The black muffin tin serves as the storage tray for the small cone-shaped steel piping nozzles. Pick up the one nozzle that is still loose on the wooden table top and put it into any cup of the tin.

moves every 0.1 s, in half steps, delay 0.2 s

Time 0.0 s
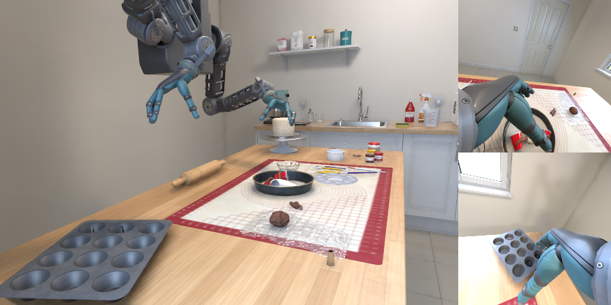C512 R462520468512595472408500460096t515488623i521606624m504606625r487607622e439400473 L545535568466565432409496541096t515512623i521394624m504394625r487393622e481524677

hold
B500500498
B500500492
B500500483
B500500473
B500500464
B500500455
B500500447
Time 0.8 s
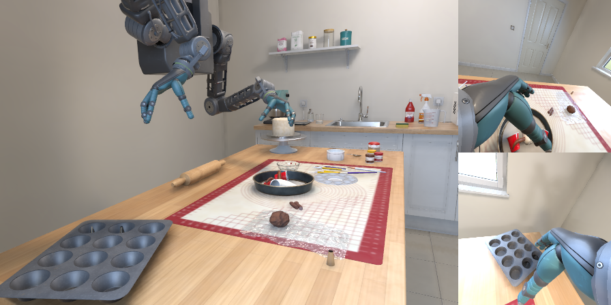C512 R454520467510595472406500466096t515488623i521606624m504606625r487607622e431400474 L543535562462565435412496547096t515512623i521394624m504394625r487393622e486524675

B500500440
B500500433
B500500427
B500500422
B500500418
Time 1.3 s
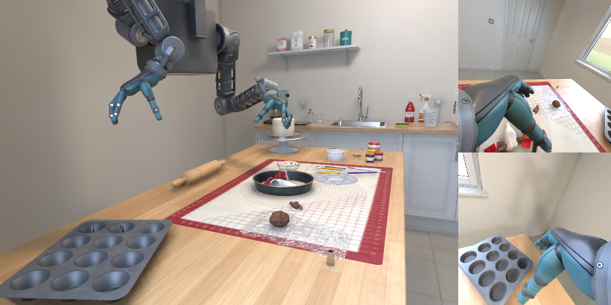C512 R429520469505595470401500484096t515488623i521606624m504606625r487607622e405400482 L535535545450565443422496563096t515512623i521394624m504394625r487393622e502524666

B500500415
B500500412
B500500411
B500500410
B500500411
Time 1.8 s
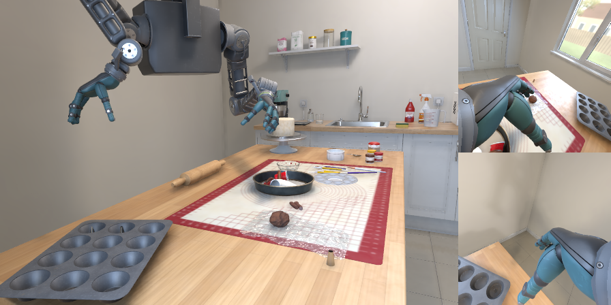C512 R393520482496595470401500514096t515488623i521606624m504606625r487607622e373400501 L516535524436565460444496583096t515512623i521394624m504394625r487393622e520524648

B500500412
B500500414
B500500418
B500500422
B500500428
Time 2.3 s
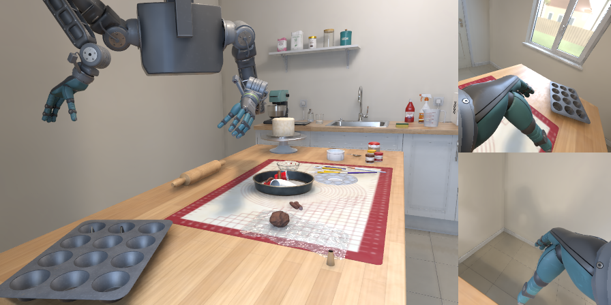C512 R361520505487595473410500543096t515488623i521606624m504606625r487607622e348400529 L491535508427565481471496596096t515512623i521394624m504394625r487393622e532524626

B500500433
B500500440
B500500448
B500500456
B500500464
